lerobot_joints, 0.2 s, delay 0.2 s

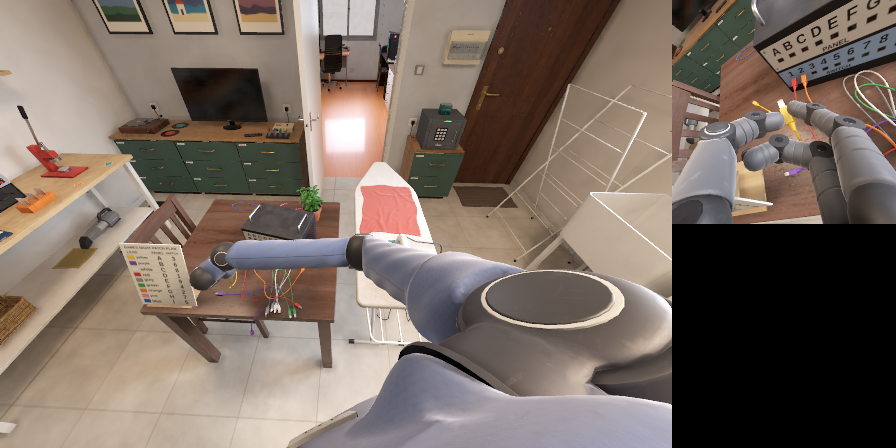R joints 47 18 -70 91 -42 -91 -100, 878 -14 943, 70 -32 -63, -69 -51 -50, 0, tips 0 -11 167, 15 13 175, -15 -25 119. Torso joints 911. Base. Camera 127 -49 1731, 61 -39 -69, -54 -84 0
{"j1.pos": 47.4, "j2.pos": 18.4, "j3.pos": -70.0, "j4.pos": 90.7, "j5.pos": -42.4, "j6.pos": -91.3, "j7.pos": -100.4, "grip.pos": 0, "thumb_x.pos": 0.0, "thumb_y.pos": -10.6, "thumb_z.pos": 167.3, "index_x.pos": 15.2, "index_y.pos": 13.1, "index_z.pos": 175.3, "middle_x.pos": -15.2, "middle_y.pos": -25.4, "middle_z.pos": 119.3, "t1.pos": 910.6, "forward.pos": 0.0, "left.pos": 0.0, "turn_left.pos": 0.0}

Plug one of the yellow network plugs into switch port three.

{"j1.pos": 45.7, "j2.pos": 20.6, "j3.pos": -74.4, "j4.pos": 88.6, "j5.pos": -31.1, "j6.pos": -88.5, "j7.pos": -84.6, "grip.pos": 0, "thumb_x.pos": 0.0, "thumb_y.pos": -0.5, "thumb_z.pos": 161.2, "index_x.pos": 15.2, "index_y.pos": 0.4, "index_z.pos": 170.7, "middle_x.pos": -15.2, "middle_y.pos": -25.4, "middle_z.pos": 119.2, "t1.pos": 910.7, "forward.pos": -0.1, "left.pos": -0.1, "turn_left.pos": 0.0}
